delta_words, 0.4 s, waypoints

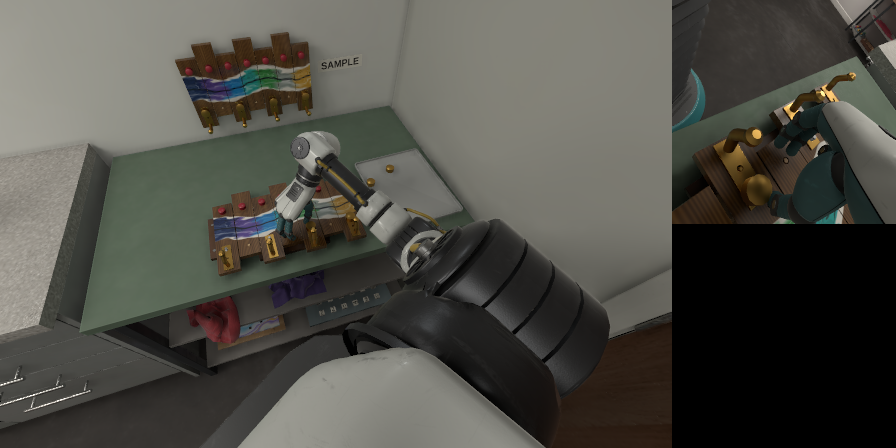R -97 633 444, 0 100 0, -71 0 -71, 43, tips 8 18 123, 24 76 126, 6 76 125, -10 40 66, -21 39 60. Base. Head -48 54. Camera 685, 0 81 59, 100 0 0

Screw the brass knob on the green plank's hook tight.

R right 12 down 1 away 3 tipaway 0 open 7t509493502i500500500m500499500r500500500l500500500 B500500500
